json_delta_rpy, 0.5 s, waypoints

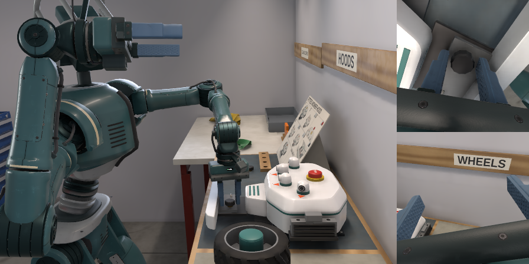R 374 -399 545, 97 22 -7, 23 -94 25, 110. L 423 12 75, -1 0 -100, -97 -25 1, 37. Base. Camera 499 -1030 550, -14 96 -24, 99 13 -7

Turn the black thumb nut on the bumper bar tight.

{"right": {"position": {"x": -0.1, "y": 0.2, "z": 0.0}}, "left": {"position": {"x": 0.2, "y": -0.2, "z": 0.3}, "rotation": {"roll": 0.5, "pitch": -0.4, "yaw": 62.8}, "grip": 0.33}, "base": {"forward": 0.1, "left": -0.2, "turn_left": 0.0}}
